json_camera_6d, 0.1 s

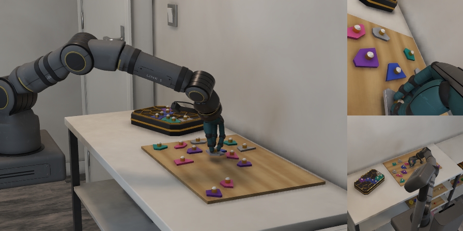R 109 86 1577, 1 97 24, 50 -21 84, 6, tips 13 29 105, 18 46 106, 3 48 106. Base. Camera 513, -1 -97 -24
{"arm": {"position": [0.109, 0.086, 1.577], "rotation": [-0.865, -0.118, 0.487, 0.502, -0.214, 0.838], "gripper": 0.006, "thumb": [0.013, 0.029, 0.105], "index": [0.018, 0.046, 0.106], "middle": [0.003, 0.048, 0.106]}, "base": [0.000, 0.000, 0.000]}

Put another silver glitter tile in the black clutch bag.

{"arm": {"position": [0.105, 0.044, 1.615], "rotation": [-0.749, -0.157, 0.644, 0.663, -0.187, 0.725], "gripper": 0.000, "thumb": [0.013, 0.034, 0.103], "index": [0.018, 0.043, 0.105], "middle": [0.004, 0.046, 0.105]}, "base": [0.000, 0.000, 0.000]}
